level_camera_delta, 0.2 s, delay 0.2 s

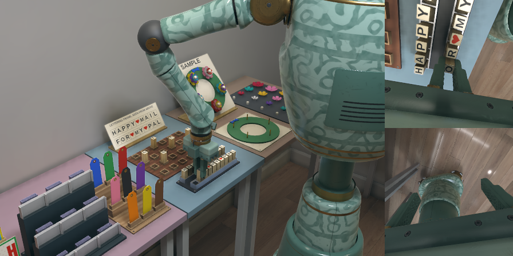R 634 838 1532, 0 100 0, 99 0 -10, 110. L 34 876 1278, 0 100 0, 75 0 -66, 15. Base. Camera 924, 0 49 87, 100 -1 0

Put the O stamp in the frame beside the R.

R500500500 L500511500500500500485
